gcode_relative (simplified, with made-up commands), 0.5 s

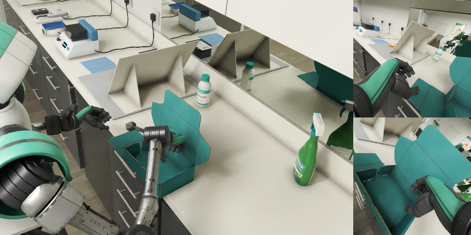R 493 -45 124, 9 9 -99, 84 53 12, 43, tips 15 18 125, 21 76 125, 4 76 126, -13 77 122, -27 78 110. L 396 254 104, 77 -32 -55, -50 -85 -20, 36, tips 15 -21 124, 21 -72 125, 4 -73 125, -13 -73 122, -28 -75 109. Base. Camera -33 -843 956, 47 67 -58, 84 -54 5

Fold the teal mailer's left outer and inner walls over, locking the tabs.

T1 G91 G1 X1.6 Y10.4 Z-31.6 A-8.5 B0.8 C26.7 S43.6
T2 G91 G1 X-28.2 Y8.4 Z-40.7 A-10.3 B-6.2 C22.1 S36.6
